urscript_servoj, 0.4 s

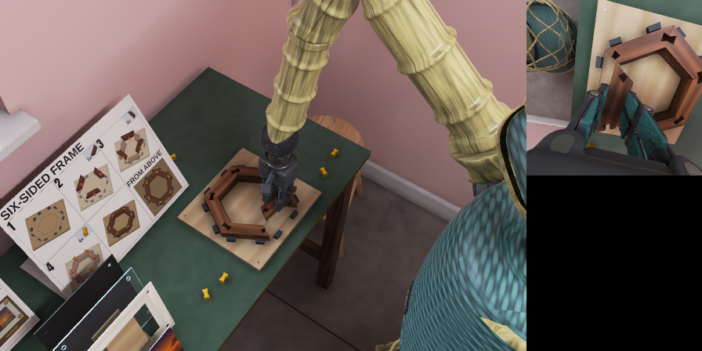R joints 141 3 -4 131 -1 -9 -73, 543 -261 87, 1 0 -100, 94 -35 1, 29. Torso joints 655. Base. Camera 291 537 1314, 20 -56 -81, -94 -34 0
servoj([2.4651, 0.0510, -0.0634, 2.2921, -0.0218, -0.1618, -1.2728])
rq_move(189)
set_torso([0.655])
set_base([0.000, 0.000, 0.0000])

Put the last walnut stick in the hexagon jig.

servoj([2.4430, 0.0333, -0.0269, 2.3243, -0.0505, -0.1097, -1.2922])
rq_move(220)
set_base([0.000, 0.000, -0.0003])
